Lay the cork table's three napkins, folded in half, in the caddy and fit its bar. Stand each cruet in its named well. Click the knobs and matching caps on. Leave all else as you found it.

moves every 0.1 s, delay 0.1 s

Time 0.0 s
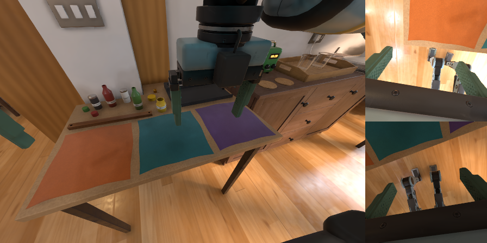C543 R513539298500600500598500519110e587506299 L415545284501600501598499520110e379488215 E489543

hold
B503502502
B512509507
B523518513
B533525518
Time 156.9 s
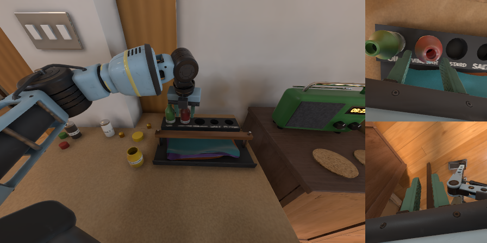C538 R609580213500600501463501407020e619547140 L503573356504596526599500486050e428530319 E522538

L489477469e485487496
L485484469499499500500e482490495
L480491468e478495495
L473498469498499501500e474499494
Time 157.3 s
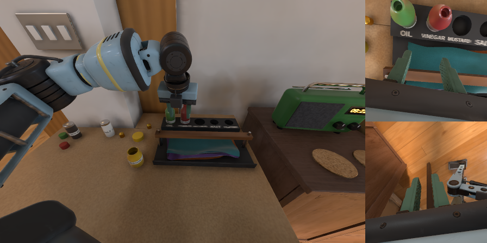C538 R610580213500600501463501407020e619547140 L497564342504596526599499486050e421526318 E522538

L470500472497498501500e472501493
L468500475496497500500e470501491
L467500476496497500500
L466501475496497501500
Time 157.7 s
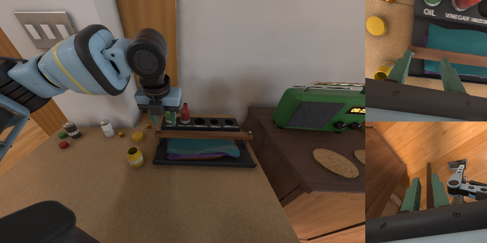C538 R609580213500600501463501407020e619547139 L484563330503597522599499489050e409525314 E522538

L466502475497497501500
L468506476497497500500
L471510477498497500500
L475514479
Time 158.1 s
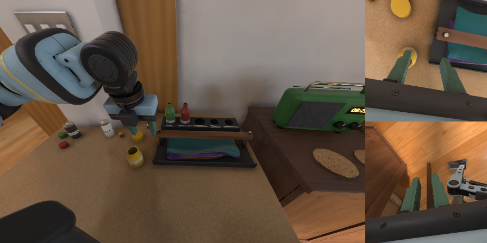C538 R609580213500600501463501407020e619547140 L470565320502598519600499494050e395527309 E522538

L480515483499498501500
L486512488
L491509493499499500500
L496504497
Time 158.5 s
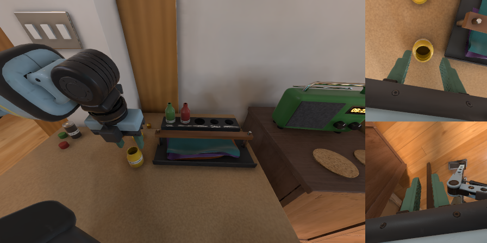C538 R609580213500600501463501407020e619547139 L462571313501598518600500496050e387531304 E522538

L498501499
hold
hold
L500504501e500498499
L500507501
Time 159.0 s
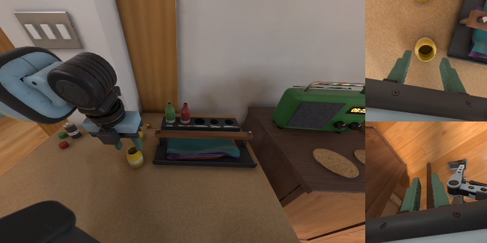C538 R609580213500600501463501407020e619547140 L461571312501598518600499496050e385532303 E522538

L500511502
L500514503
L500514503
L500511502
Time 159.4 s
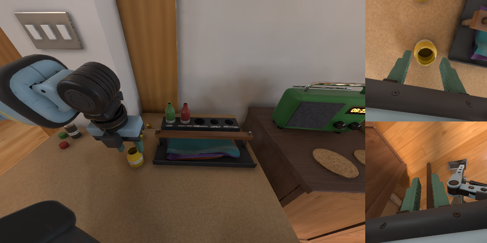C538 R609580213500600501463501407020e619547140 L462576313501598518600500496050e385533303 E522538

L500508501
L500506501
hold
hold
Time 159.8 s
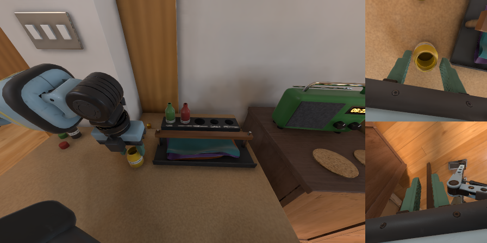C538 R609580213500600501463501407020e619547140 L462580314501598518600500496050e384535303 E522538

hold
L500500500500500500494
hold
L500500500500500500494
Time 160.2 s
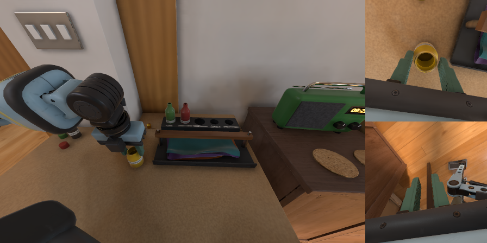C538 R609580213500600501463501407020e619547140 L462580314501598518600500496044e384535303 E522538

hold
L500500500500500500494
hold
L500500500500500500494
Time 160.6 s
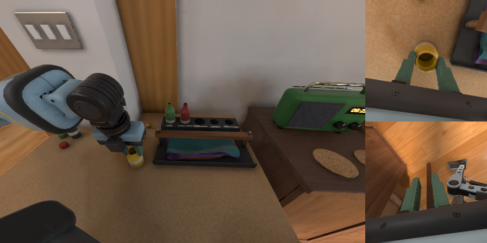C538 R609580213500600501463501407020e619547140 L462580314501598518600499496035e384535303 E522538

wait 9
L500493500
L500485500
L501475500
L503470500
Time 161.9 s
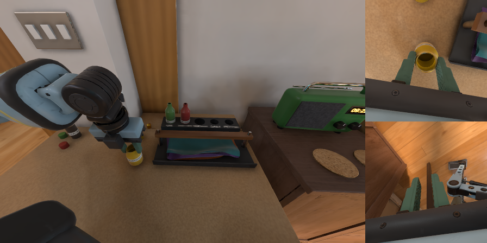C538 R609580213500600501463501407020e619547139 L462576314501598518600499496035e385534303 E522538

L509469502500501500500e511483505
L516472503
L522475503500502500500
L525479504500503500500
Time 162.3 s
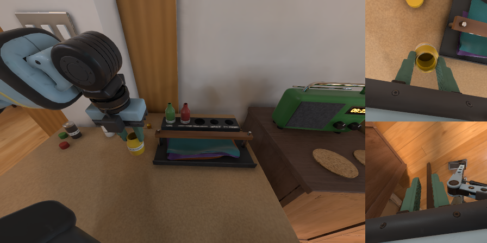C538 R609580213500600501463501407020e619547140 L467563315501598517600499495035e389528305 E522538

L527483505
L529487506500502500500
L531491508500503500500
L531495511500503500500
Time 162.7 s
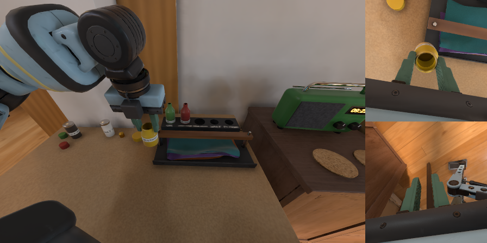C538 R609580213500600501463501407020e619547140 L479556317502599517600500491035e401523311 E522538

L530497513500503500500
L530498514e527495507
L530498515501502500500e526493505
L529498517501502500500
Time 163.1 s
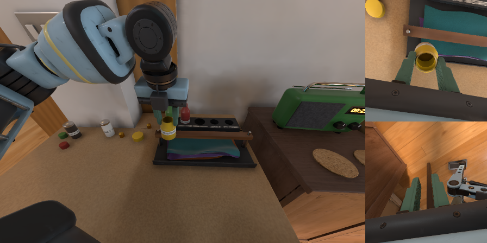C538 R609580213500600501463501407020e619547140 L492555323502599517599500488035e414520315 E522538

L528498518500503500500
L526499519500503499500
L525499521501502499500
L524499523501502500500
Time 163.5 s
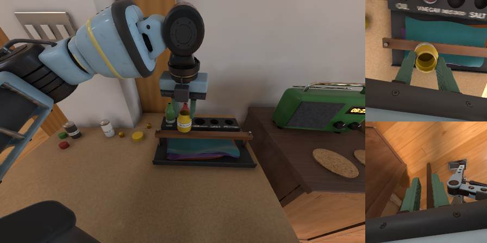C538 R609580213500600501463501407020e619547140 L504555331503599517599500484035e426519316 E522538

L522501524500503500500
L520503526500504500500
L518504527500503500500
L517506528501503499500e519500499
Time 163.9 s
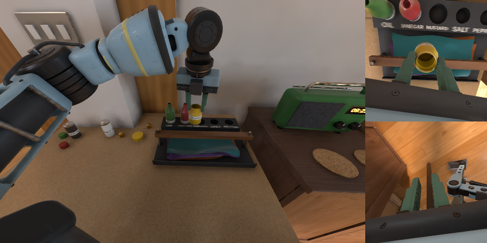C538 R609580213500600501463501407020e619547140 L513556342503599516598500480035e437520317 E522538

L515508528501503499500
L512510528
L508516527500501500500
L505521523
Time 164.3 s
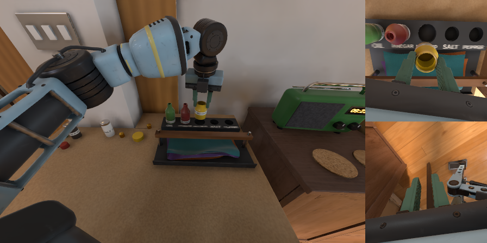C538 R609580213500600501463501407020e619547140 L519560354504599517597500477035e446522317 E522538

L503522517
L502520511
L501515507
L501511504
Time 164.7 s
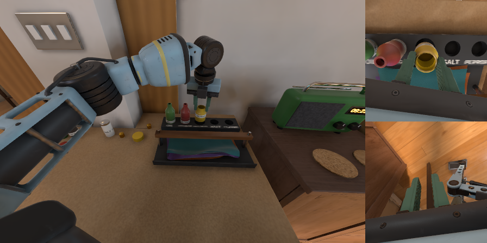C538 R609580213500600501463501407020e619547140 L520569361504598517597500476035e450527318 E522538

L500505502
hold
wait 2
L500500500
L500502500
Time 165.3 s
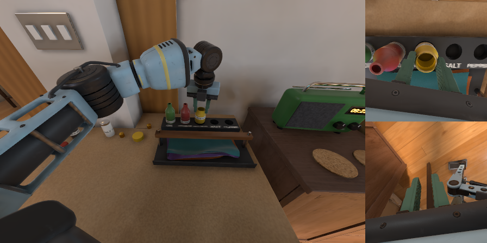C538 R610580213500600501463501407020e619547140 L520571362505598517597500476035e450529318 E522538

L501505499
L500505499
L500505500
L500505500
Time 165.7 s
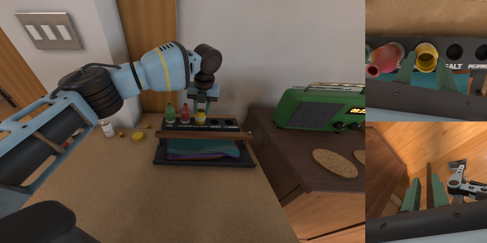C538 R610580213500600501463501407020e619547139 L520573362504598517597500476035e450530318 E522538

L500505500
L500504500
L500504500
L500505500
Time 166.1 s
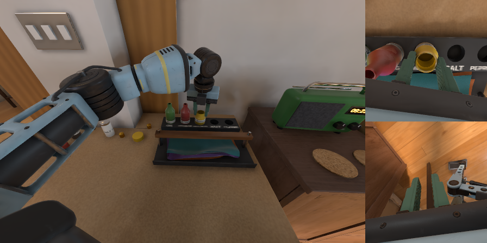C538 R610580213500600501463501407020e619547140 L520576362504598517597500476035e449531318 E522538

L500505500
L500505500
L500505500
L500505500
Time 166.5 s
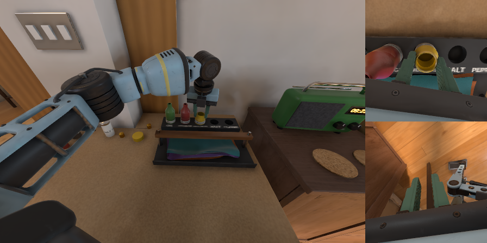C538 R610580213500600501463501407020e619547140 L520578362505598517597500476035e449532319 E522538

L500500500
hold
hold
hold
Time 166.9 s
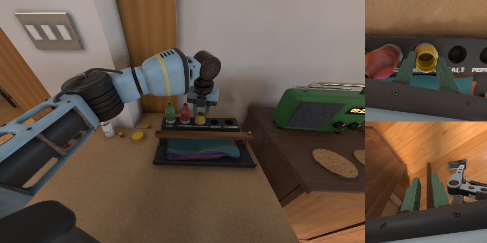C538 R610580213500600501463501407020e619547140 L520578362505598517597500476035e449532319 E522538

hold
hold
L500500500500500500512
hold
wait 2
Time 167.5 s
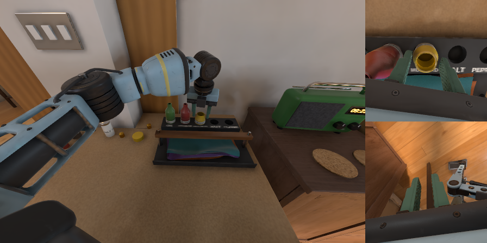C538 R610580213500600501463501407020e619547140 L520578362505598517597500476047e449532319 E522538

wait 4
L499491497
L497482492
L493474483
L488472475
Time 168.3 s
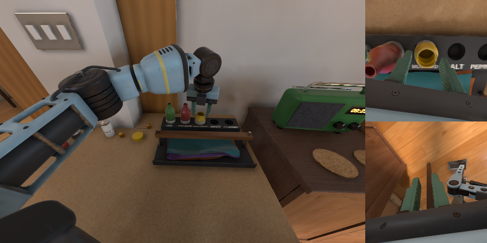C538 R609580213500600501463501407020e619547139 L520574360505598517597500476047e448531318 E522538

L484474469500499500500
L480480466500498500500e473489500
L474488467500497500500e468491500
L467495471500496500500e463495498
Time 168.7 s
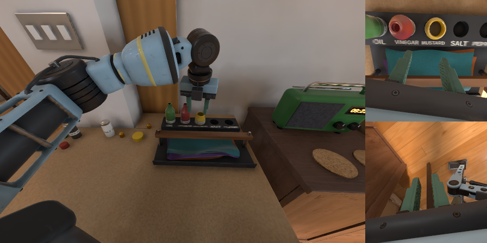C538 R610580213500600501463501407020e619547140 L513563348505598518597499478047e438526319 E522538

L462499477501497500500e459500497
L459501481502497500500
L457502484502497500500
L456501487502498500500
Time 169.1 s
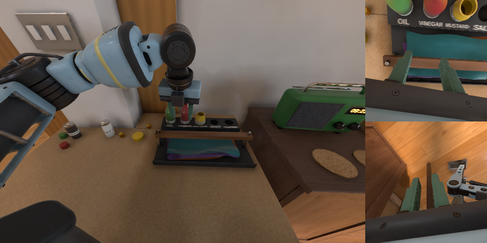C538 R610580213500600501463501407020e619547139 L498562337504598520598499482047e421525317 E522538

L455502490503498500500
L455502493503497500500
L455502496503497500500
L455502498503498500500e457504478
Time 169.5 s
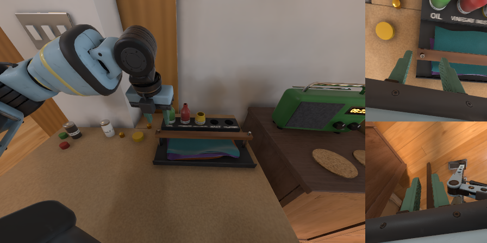C538 R610580213500600501463501407020e619547139 L479562332504597525599500486047e402528312 E522538

L455502501503498500500
L455502502503497500500
L455505503502497500500
L455506503502498500500
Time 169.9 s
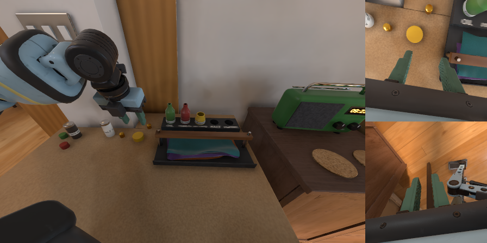C538 R610580213500600501463501407020e619547140 L459563333504595530599500490047e384531302 E522538

L455506503503498500500
L456507504503497500500
L457510506502497500500
L459512507502498500500
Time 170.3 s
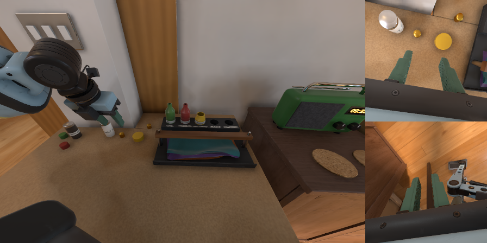C538 R610580213500600501463501407020e619547140 L439566334503594534600500493047e369537288 E522538

L467513511502498500500
L475513515
L483512514501499500500
L489508510
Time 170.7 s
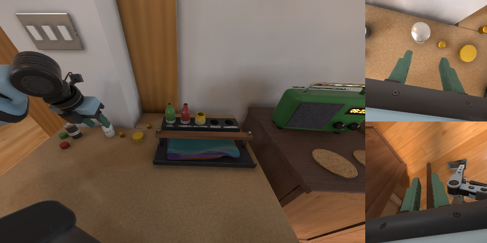C538 R610580213500600501463501407020e619547140 L425571339502593537600500496047e362540277 E522538

L495504505
hold
L500500500
hold
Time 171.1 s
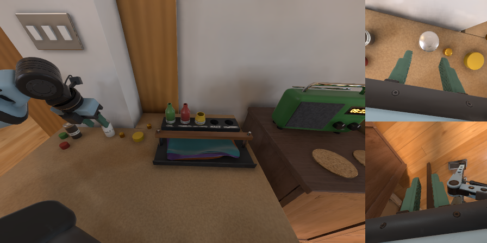C538 R610580213500600501463501407020e619547140 L422574341502593537600500496047e361541275 E522538

L500500500
L500502502
L501505505
L501509509
L500511511
L500512511
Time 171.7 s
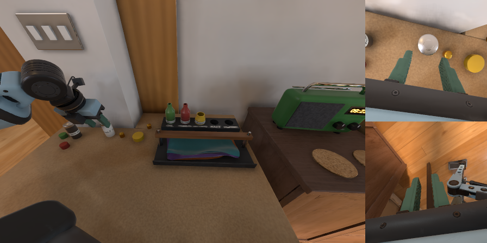C538 R610580213500600501463501407020e619547140 L422576344502593537600500496047e362541276 E522538

L501512511
L501511510
L500508509
L500506506
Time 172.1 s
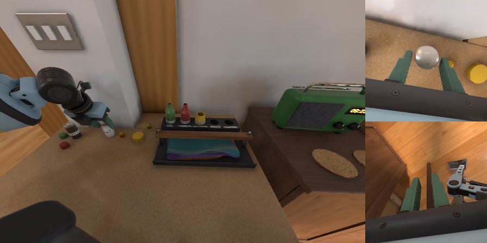C538 R610580213500600501463501407020e619547140 L422581348502593537600500496047e363541278 E522538

L500504504
L500502502
hold
hold
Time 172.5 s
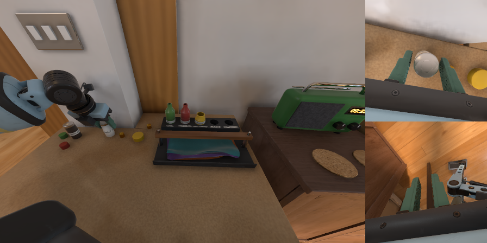C538 R610580213500600501463501407020e619547140 L422583350502593537600500496047e363542279 E522538

L500500500500500500494
hold
L500500500500500500494
hold
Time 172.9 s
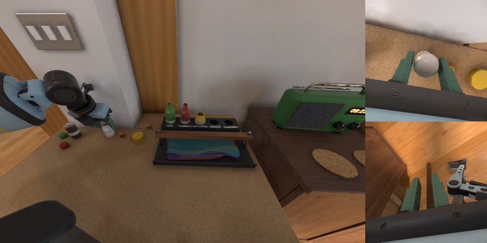C538 R610580213500600501463501407020e619547140 L422583350502593537600500496036e363542279 E522538

L500500500500500500494
hold
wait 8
L501493499
L501484497
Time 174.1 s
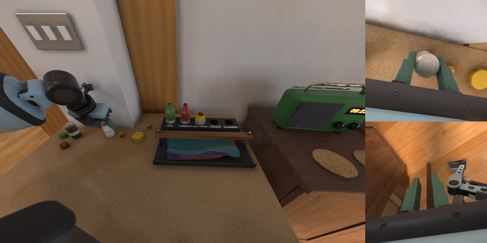C538 R610580213500600501463501407020e619547140 L422583350502593537600500496035e363542279 E522538

L504475494
L509471492
L516473490500501500500
Re499500500 L523478489500502500500e509491514
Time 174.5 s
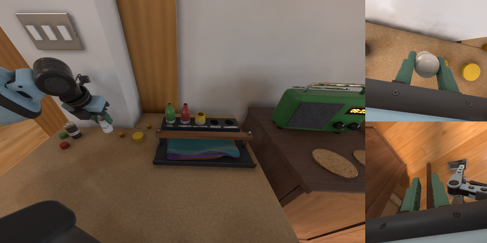C538 R610580213500600501463501407020e619547140 L424573348502593538600499496035e364540281 E522538

Re499500500 L528482490500502500500e512490517
Re499500500 L531485491500502500500e515491519
Re499501500 L532488492500502500500e517492521
L533488494500502500500e520491521
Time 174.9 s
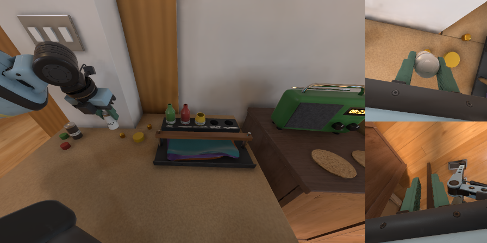C538 R610581214500600501463501407020e619547140 L435566344503593538600500493035e369538288 E522538

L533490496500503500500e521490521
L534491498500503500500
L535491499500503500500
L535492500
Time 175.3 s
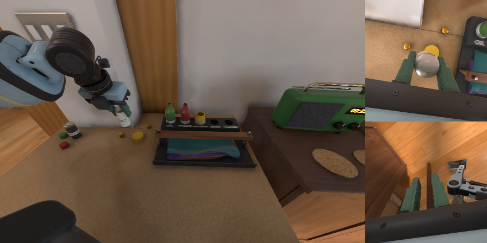C538 R610580213500600501463501407020e619547140 L450561342504593537599500490035e378533297 E522538

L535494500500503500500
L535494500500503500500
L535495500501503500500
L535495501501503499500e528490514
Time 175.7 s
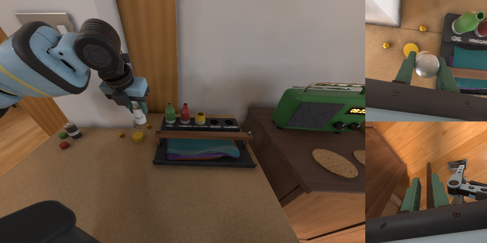C538 R610580213500600501463501407020e619547140 L465558342505593537599500486035e390529306 E522538

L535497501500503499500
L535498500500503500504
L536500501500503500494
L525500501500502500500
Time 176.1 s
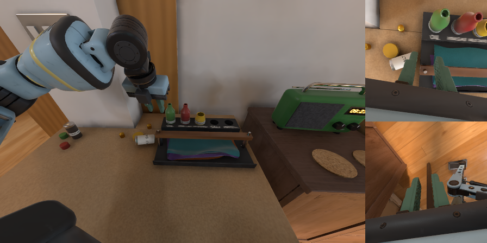C538 R610581213500600501463501407020e619547140 L481557342507593537598500481030e403526312 E522538

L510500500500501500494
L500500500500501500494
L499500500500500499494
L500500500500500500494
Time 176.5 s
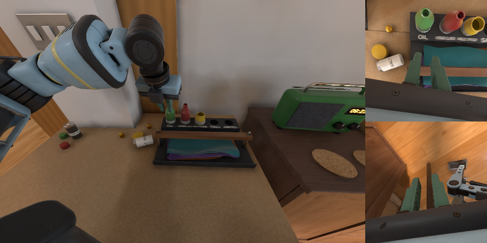C538 R610581213500600501463501407020e619547140 L487557342508593536598500479017e409526314 E522538

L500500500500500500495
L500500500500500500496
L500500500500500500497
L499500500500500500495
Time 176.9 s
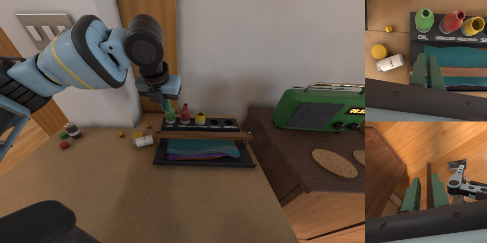C538 R610581213500600501463501407020e619547140 L487557342508593536598500480005e408526314 E522538

L494500500500499500500
L487501500500497500500
L478503500500495500500
L472505501500494500500
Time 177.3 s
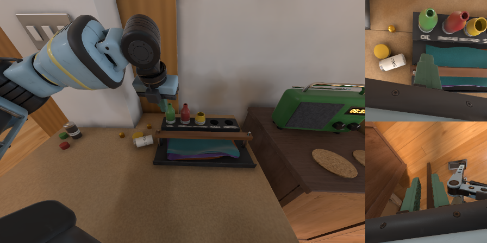C538 R610581213500600501463501407020e619547140 L484557342507593537598500481000e406526314 E522538

L469508501499493500500
L470510501499492500500
L471513500499492501500
L472515500499492501500
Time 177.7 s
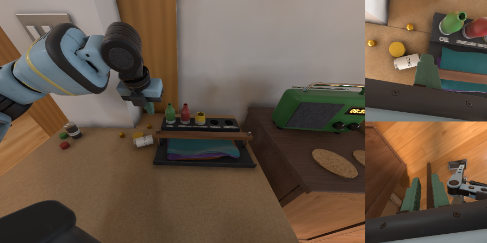C538 R610581213500600501463501407020e619547140 L472560342504593536600499492000e397529310 E522538

L473517502499492500500e480506489
L475519503499492500500
L478522504499492500500
L482525505499492500500
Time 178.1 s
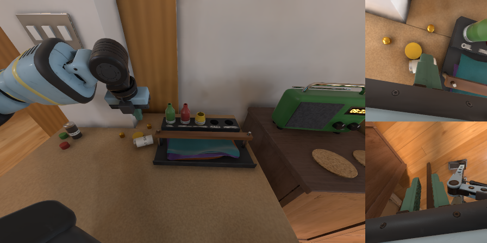C538 R610580213500600501463501407020e619547140 L460567343499594535600500504000e388533305 E522538

L486527505499494500500
L491528504500496500500
L495527502
L499523500500499500500
